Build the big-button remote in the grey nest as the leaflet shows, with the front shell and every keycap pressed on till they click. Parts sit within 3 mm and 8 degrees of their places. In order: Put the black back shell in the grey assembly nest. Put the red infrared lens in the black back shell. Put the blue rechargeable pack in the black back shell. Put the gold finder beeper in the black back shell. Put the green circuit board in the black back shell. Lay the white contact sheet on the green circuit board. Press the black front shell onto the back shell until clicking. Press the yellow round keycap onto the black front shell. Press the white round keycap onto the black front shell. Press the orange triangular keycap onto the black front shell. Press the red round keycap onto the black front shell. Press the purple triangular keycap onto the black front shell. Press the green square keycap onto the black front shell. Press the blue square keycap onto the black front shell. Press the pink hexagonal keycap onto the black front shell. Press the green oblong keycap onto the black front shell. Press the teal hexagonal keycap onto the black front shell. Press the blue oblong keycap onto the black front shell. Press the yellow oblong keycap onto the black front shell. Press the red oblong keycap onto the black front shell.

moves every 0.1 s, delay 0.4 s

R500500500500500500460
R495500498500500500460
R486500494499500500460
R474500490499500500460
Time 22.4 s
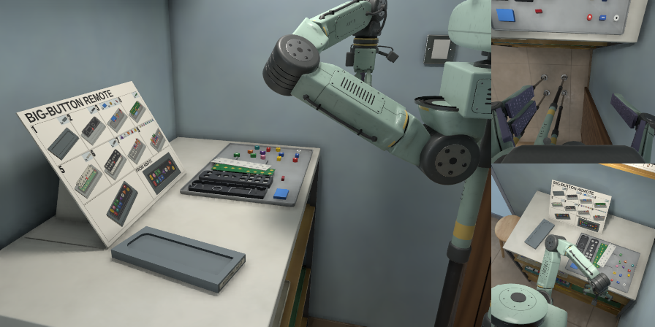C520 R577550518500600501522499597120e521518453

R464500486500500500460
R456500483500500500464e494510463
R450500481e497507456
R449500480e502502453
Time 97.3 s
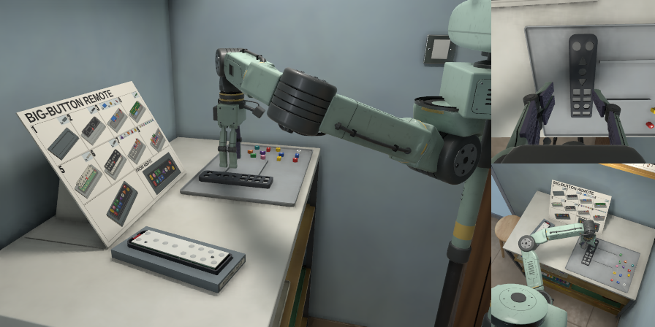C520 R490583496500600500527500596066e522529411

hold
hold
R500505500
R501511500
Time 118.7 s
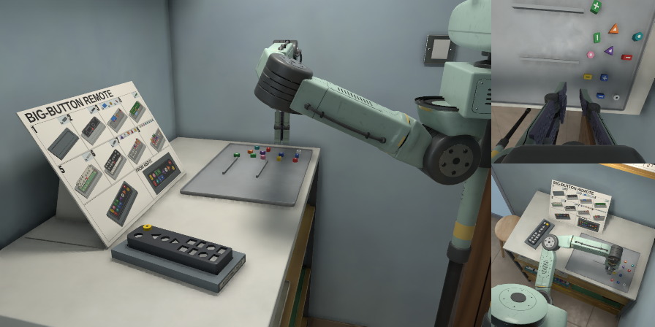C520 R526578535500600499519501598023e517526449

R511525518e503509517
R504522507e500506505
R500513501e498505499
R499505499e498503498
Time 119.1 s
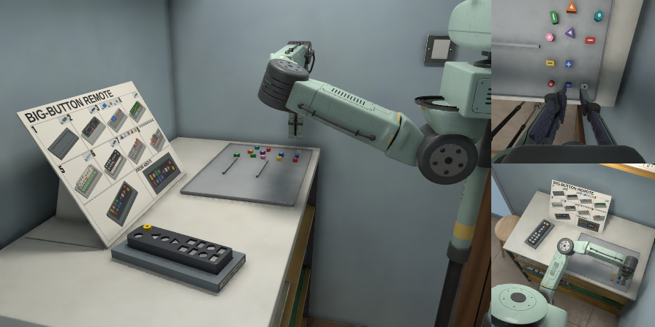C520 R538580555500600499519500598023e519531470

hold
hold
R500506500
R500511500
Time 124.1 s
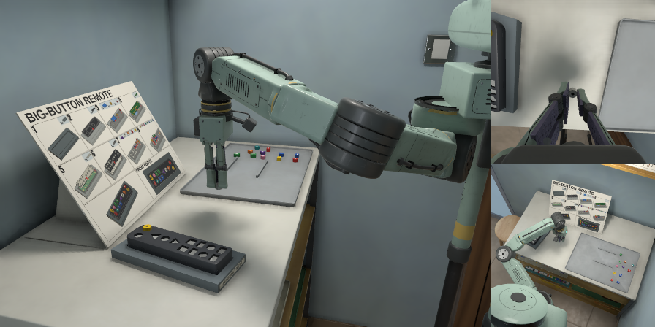C520 R482578447500600501519499598013e540536380

R474501453e500503499
R478504459e499503500
R485509473
R492514488
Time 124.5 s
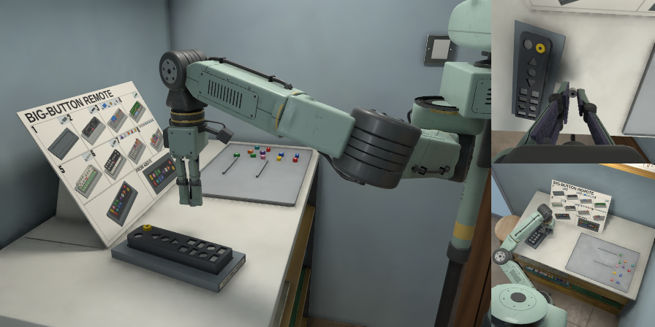C520 R470578425500600501519499598013e543538376

R497511497
hold
R500500501
hold
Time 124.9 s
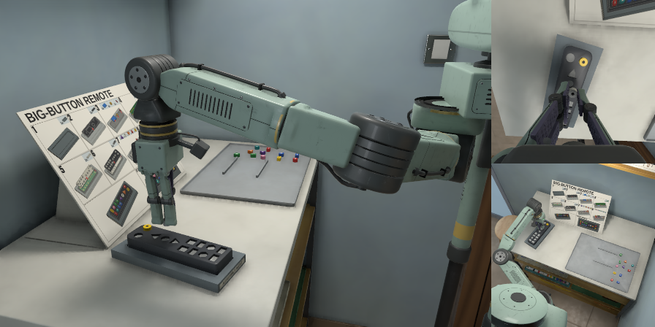C520 R462580409501600501518499598013e543540376

hold
hold
R500503500
R500507500
R500508500
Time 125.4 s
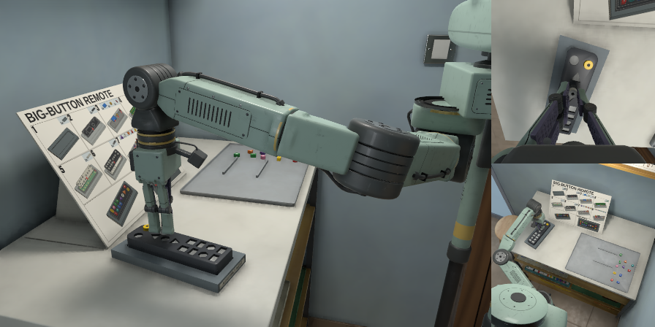C520 R461583408500600500518500598013e543541376

R500506501
R500504501
R500504500
R500504500
R500504500
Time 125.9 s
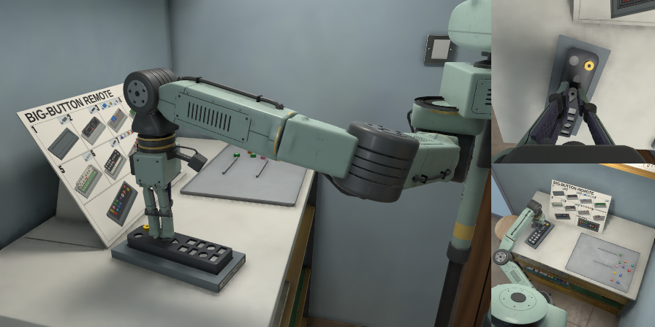C520 R461585408500600500518500598013e543542375

R500505500
R500507500
R500507500
hold
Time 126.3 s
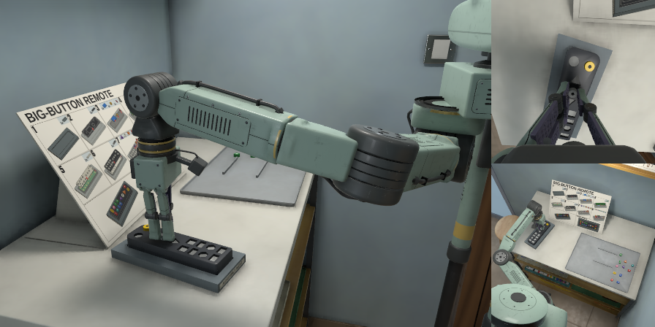C520 R461587408500600500518500598013e543543375

hold
R500503500
R500501500500500499510
R500501500500500500506
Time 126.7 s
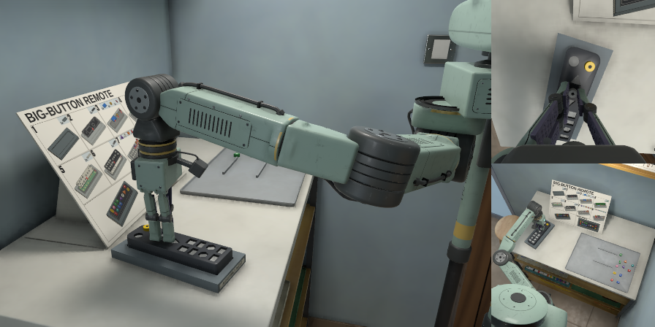C520 R461587408499600500518500598013e543544375

hold
R500499500
hold
hold
R500490500500500500506
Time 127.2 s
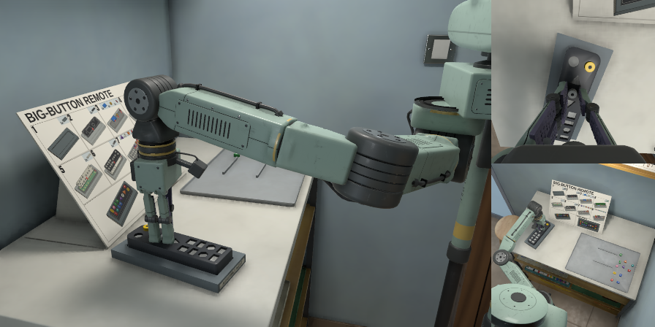C520 R461588408500600500518500598019e543544375

R501481503500499500500e499487504
R504477516500494500500e497483507
R508481530500490499500
R512489544500487500500
R515496552500485500500e491492511
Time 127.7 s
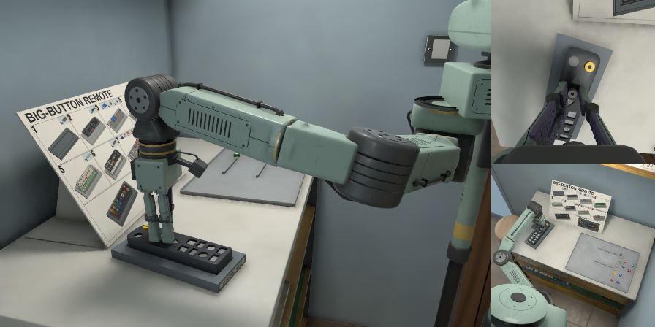C520 R461586408500600500518500598020e543543375

R515499555500485500500e490491513
R515499557500485499500e488491516
R515500557500485500500e486493518
R516500556500485500500e485493520
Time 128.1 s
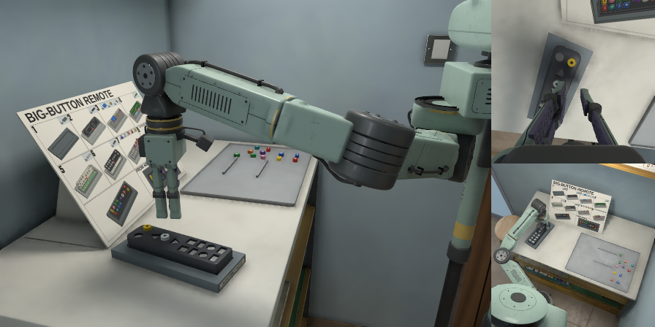C520 R463579416500600500509500600025e541538378

R515500554500485500500e485492522
R515500556501485500500e484492525
R515500555501485500500e484492527
R515500555501485500500e484492529
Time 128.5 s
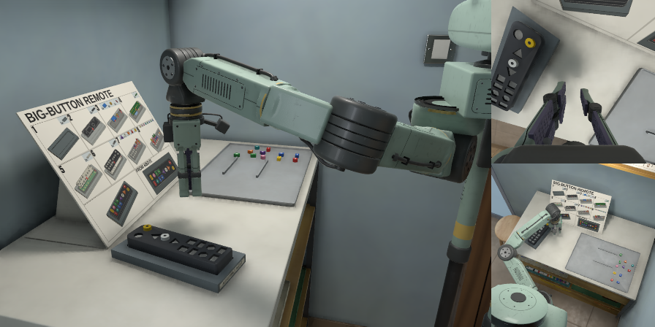C520 R469578439500600500487500599025e536535384

R515500556500485500500e484491533
R515500555500485500500e485491535
R516500557500485500500e485492538
R515499556501485500500e487492539
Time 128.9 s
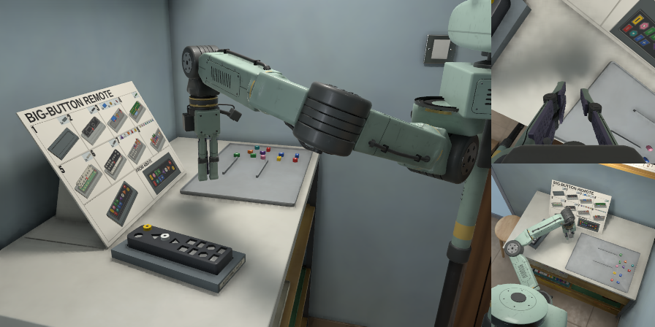C520 R476578465500600500464500593025e530531394

R515500556501485500500e485501541
R515500556501485500500e484509543
R515500556500485500500
R515500556500485501500
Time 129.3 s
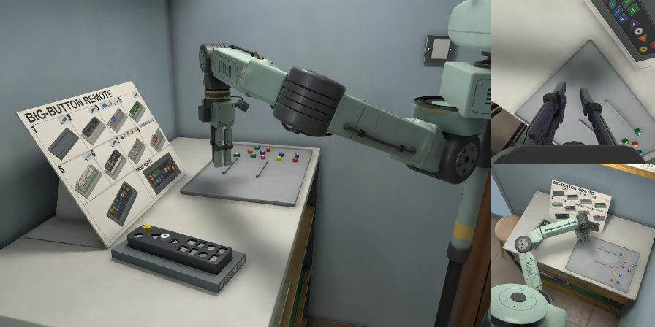C520 R482578488500600499445501584025e523527409

R515500554500485501500
R515500555501485501500e499496549
R515500556501485501500e503495550
R515500555501485501500e505498550
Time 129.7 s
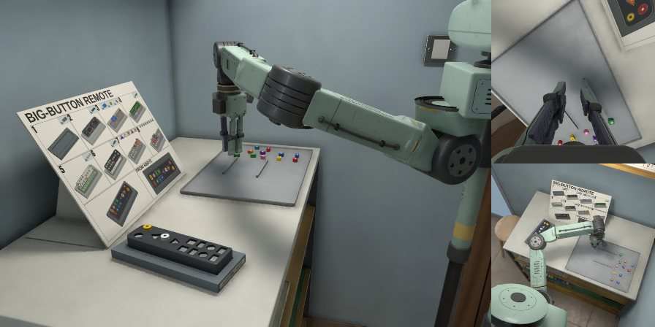C520 R487578508501600500430500572025e517529427

R516502555501485500500e506502553
R515506554501485500500e508505551
R512515546500486501500e509507543
R509523535500488501500
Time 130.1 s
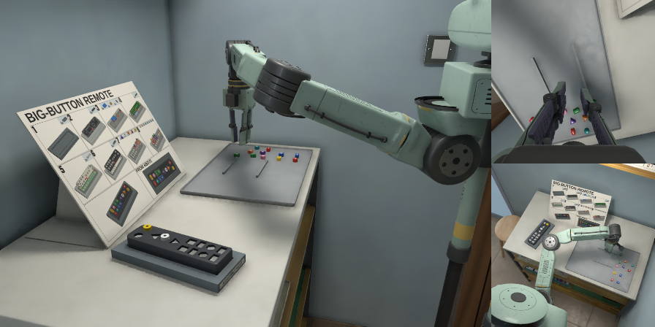C520 R494578534500600500415500553025e516527448

R505526520501492501500
R501523508501495500500
R499513500
hold
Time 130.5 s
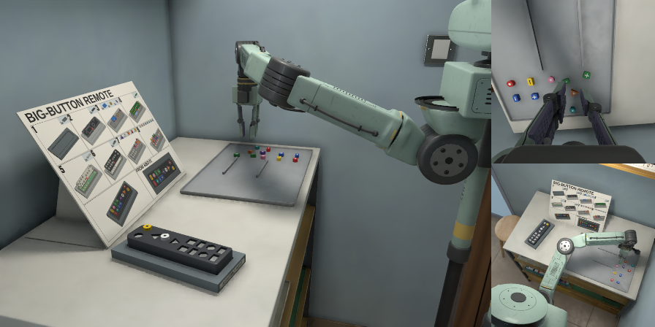C520 R500581555501600499406501534025e520529468

R500500500
hold
R500501500
R500506500500499500500
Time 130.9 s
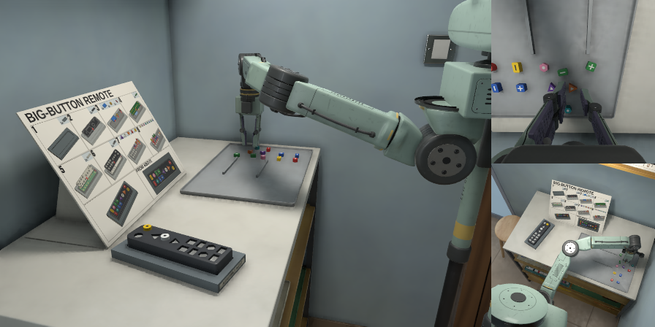C520 R501590561501600500403501526025e520533473

R500510500500498500500
R500512501
R500510500
R501506500
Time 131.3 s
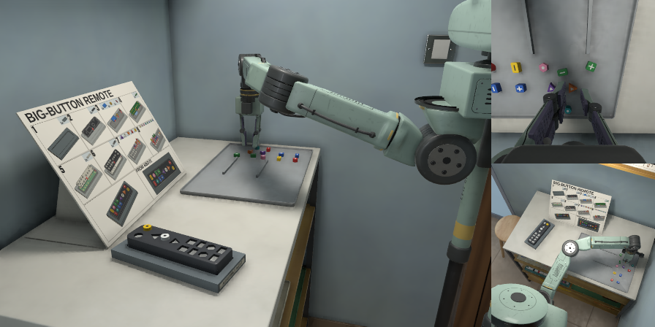C520 R501590561500600500403500526025e520534473

R500503500
hold
hold
R500500500500500500484
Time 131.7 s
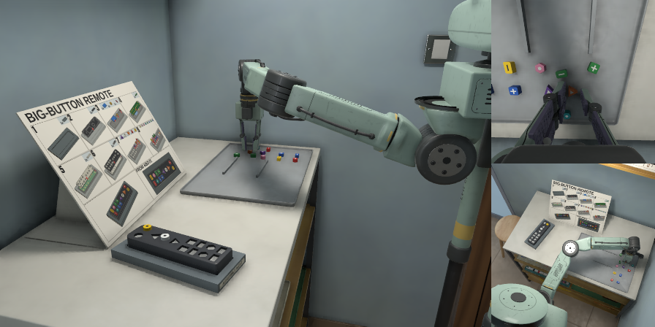C520 R501594561500600500403500524025e519536473

hold
hold
hold
hold
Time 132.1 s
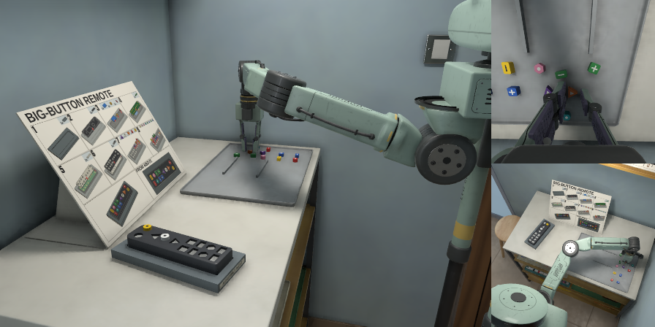C520 R501595561500600500403500524025e519536473

hold
hold
hold
R500491500500501500500
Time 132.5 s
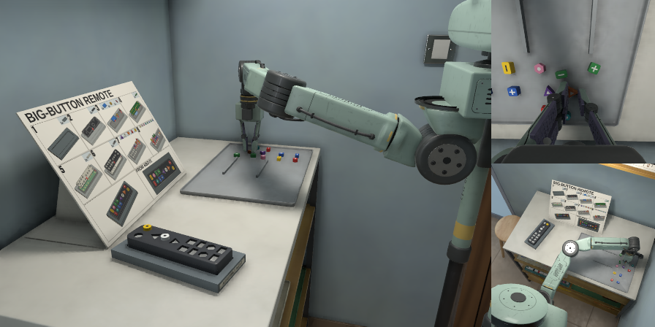C520 R501595561500600500403500524016e519536473

R500481498500503500500
R498471492500508500500e503484493
R495468483500514500500
R491471472500518500500
R488479461500519500500
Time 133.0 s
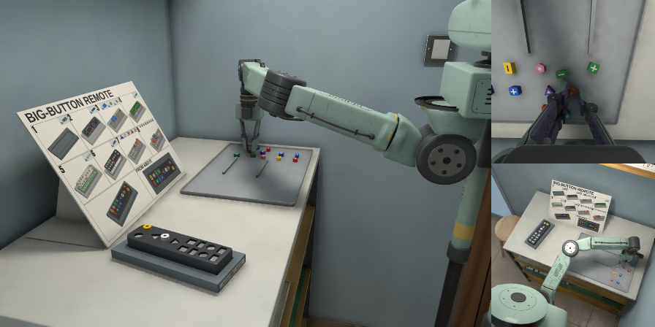C520 R501593561500600500403500525016e519536473

R485488455500520500500e493493458
R485494452499520499500e494496456
R485498452499520499500e495499456
R485499451499520499500e496502456
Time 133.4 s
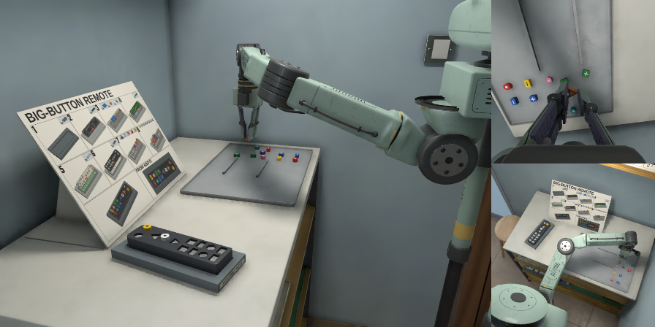C520 R499581553499600500410499544016e519530467

R486501453499520499500e498504458
R485501452499521499500e500505458
R485500452500521499500e502505458
R485500453500520500500
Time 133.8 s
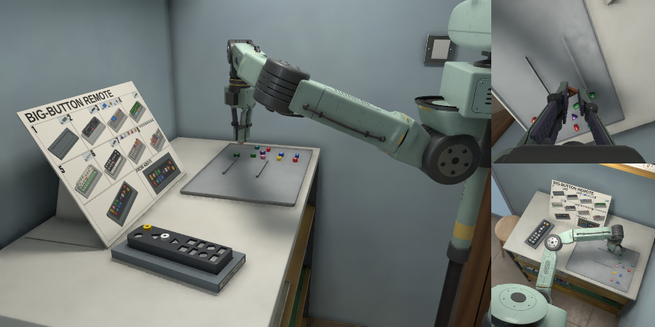C520 R493578533499600501426499567016e516528448

R485500452500520500500
R485501451499520500500
R486500453499520499500e508506465
R486501453499520499500e510505466
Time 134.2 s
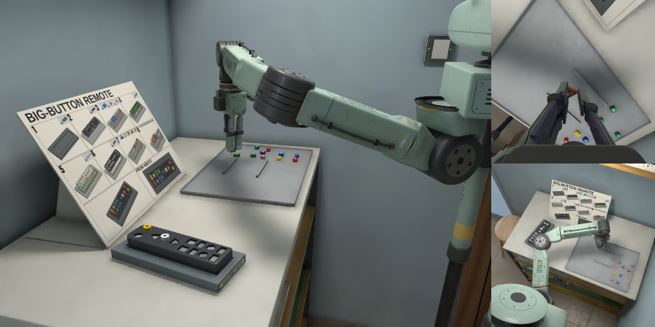C520 R488578516500600501446500584016e516530431

R485500453500520500500e511506467
R485500452500520500500e511508469
R486500453500520500500e511508471
R486500453499520500500e511508474
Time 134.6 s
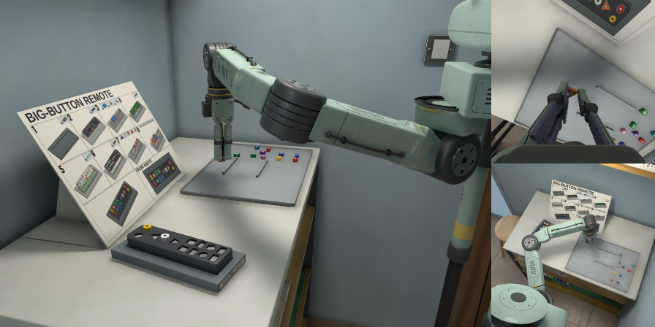C520 R481578493500600500476500597016e519533415

R485500453499520500500e512508475
R485501453500520500500e513506476
R485500452500520500500e517495477
R485500452500520500500e517492480
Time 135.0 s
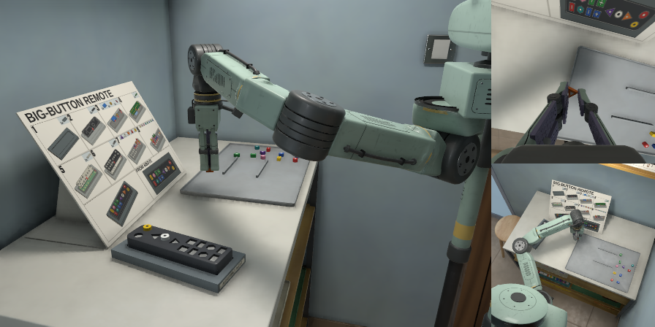C520 R476578476500600501501499600016e523536402

R486499452499520500500e515497482
R486500453500520500500e511505484
R485500453500520500500e510507485
R485501453500520500500e510505487
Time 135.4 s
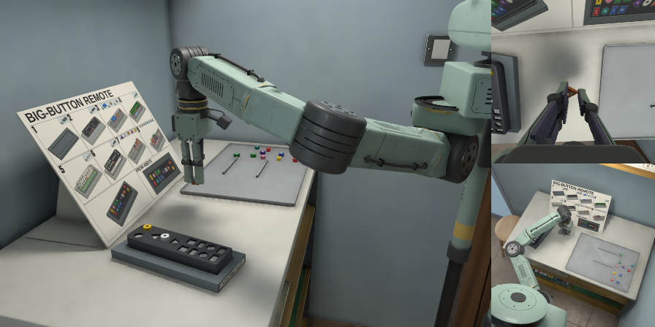C520 R469579454500600500533500594016e529538391

R485501452499520500500e510502489
R486501452499520500500e510494492
R487501456500519500500e510493493
R488503462500517501500
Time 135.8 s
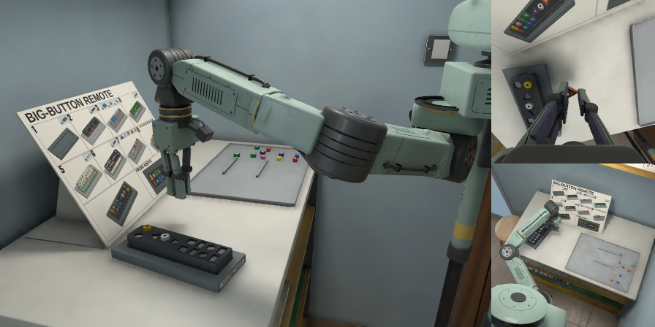C520 R464578434500600501558499582016e534539385

R492509476500512501500
R496514489499507500500
R499511497499503500500
hold
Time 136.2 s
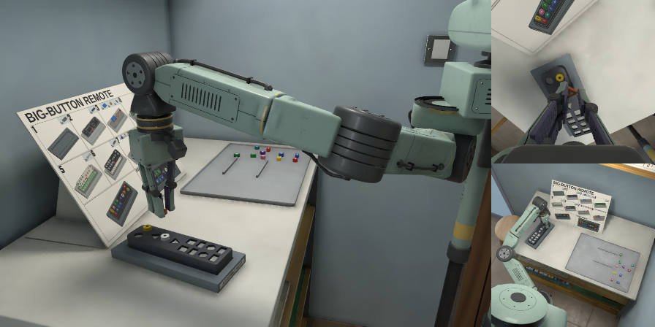C520 R458579415501600501578499563016e538537381

hold
hold
R500503500
R500506500500499500500
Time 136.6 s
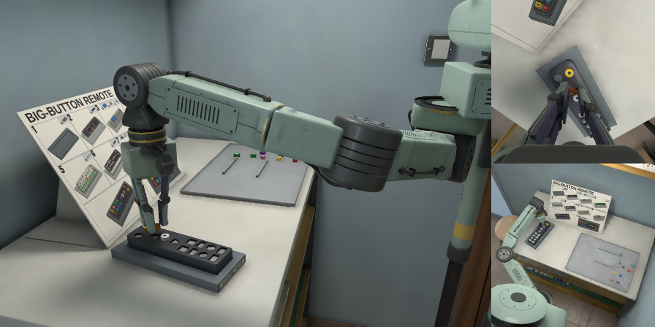C520 R456583411500600500583500555016e539540380

R500507499
R500506500
R500505500
R500504500
R500503500
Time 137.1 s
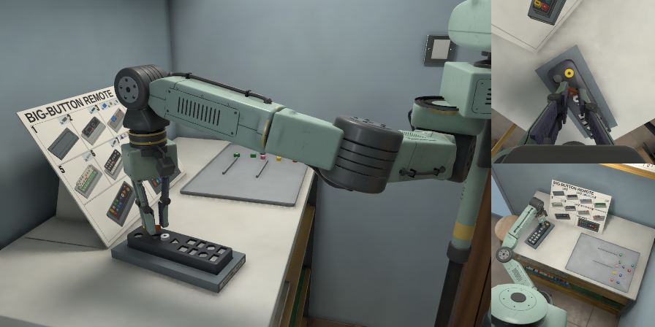C520 R457584411500600500583500556016e539541379

R500503500
R500505500
R500507500
hold
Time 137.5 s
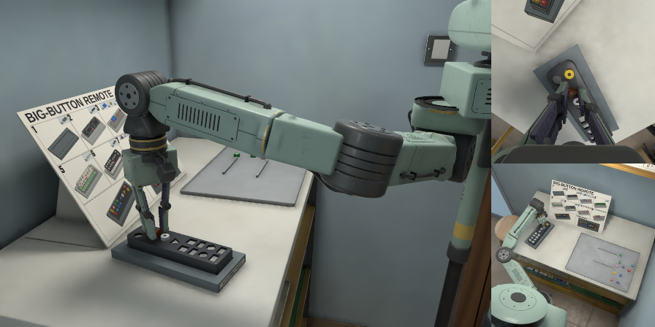C520 R456586410500600500583500556016e539542379

R499507500
hold
hold
R499504500
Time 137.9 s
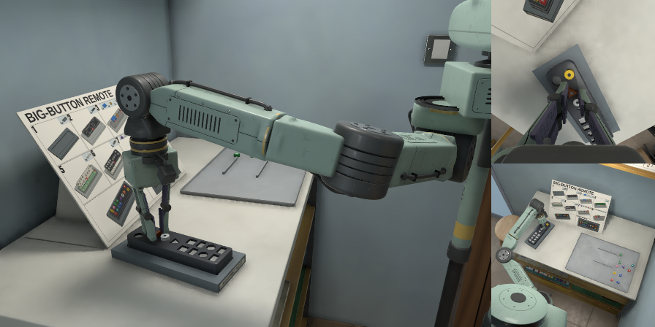C520 R457587410500600500583500556016e539543378

R499501500500500500510e501497500
R499501500500500500505
hold
hold
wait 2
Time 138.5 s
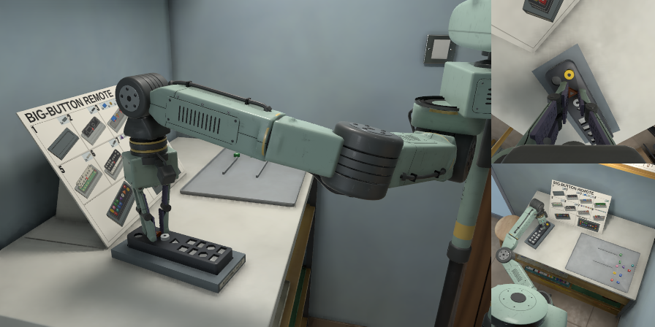C520 R457587410500600500583500556016e539543379

R501490500
R502482502
R508477513500498500500
R515480526500496500500e503487502
R523488537500496500500e504489500
